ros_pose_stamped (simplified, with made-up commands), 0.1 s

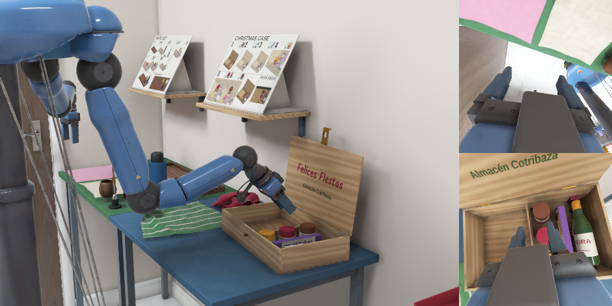R 613 -360 133, 63 -15 -76, -24 -97 0, 46. L 382 780 214, 0 0 -100, 0 -100 0, 94. Base. Camera -532 -1530 662, 60 77 -21, 78 -62 -1
right_pose: {position: {x: 0.6128, y: -0.3596, z: 0.1328}, orientation: {x: 0.932, y: -0.114, z: 0.341, w: 0.041}}
right_gripper: {position: 0.0462}
left_pose: {position: {x: 0.3820, y: 0.7802, z: 0.2140}, orientation: {x: 1.000, y: 0.001, z: 0.000, w: 0.001}}
left_gripper: {position: 0.0940}
base: {forward: 0.0000, left: 0.0000, turn_left: 0.000}

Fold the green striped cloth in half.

right_pose: {position: {x: 0.6136, y: -0.3601, z: 0.1319}, orientation: {x: 0.932, y: -0.114, z: 0.341, w: 0.041}}
left_pose: {position: {x: 0.3833, y: 0.7796, z: 0.2141}, orientation: {x: 1.000, y: 0.001, z: -0.001, w: 0.001}}
base: {forward: -0.0152, left: 0.0078, turn_left: 0.002}
